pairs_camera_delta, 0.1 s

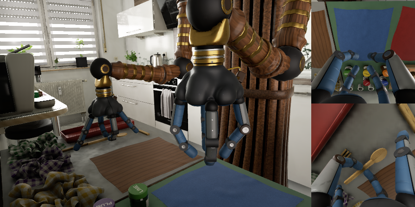R -189 145 855, 5 97 22, 60 14 -79, 10, tips 0 -14 162, 129 0 171, 0 15 162, -128 0 172. L 112 99 453, 5 97 22, 99 -2 -16, 44, tips 0 32 179, 31 0 179, 0 -32 179, -32 0 179. Base. Camera 1100, -5 -97 -22

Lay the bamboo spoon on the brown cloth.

R: position x=-1 y=-7 z=-2 rotation rx=+0.0 ry=+0.0 rz=+0.0 grip=-10 thumb thumb_x=+0 thumb_y=+2 thumb_z=-1 index index_x=+3 index_y=+0 index_z=-2 middle middle_x=+0 middle_y=-3 middle_z=-2 ring ring_x=-5 ring_y=+0 ring_z=-4 | L: position x=+0 y=+0 z=+0 grip=-1 thumb thumb_x=+0 thumb_y=+0 thumb_z=+0 index index_x=+0 index_y=+0 index_z=+0 middle middle_x=+0 middle_y=+0 middle_z=+0 ring ring_x=+0 ring_y=+0 ring_z=+0
